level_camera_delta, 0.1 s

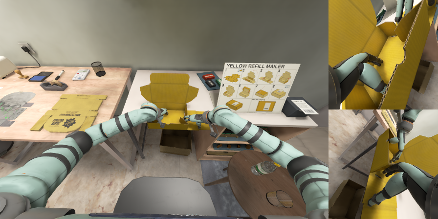R 162 547 344, 2 98 18, -90 -6 43, 77, tips 12 -5 105, 18 84 105, 3 84 105. L -10 561 389, 1 100 3, -51 3 -86, 81, tips 14 9 103, 18 -89 104, 4 -89 105. Base. Head 1 47. Camera 574, 0 77 64, 100 0 0

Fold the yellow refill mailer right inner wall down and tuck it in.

R530500485524499490499t500500500i500500500m500500500 L500510500497500501500t499496500i500500500m500497500 B500500500
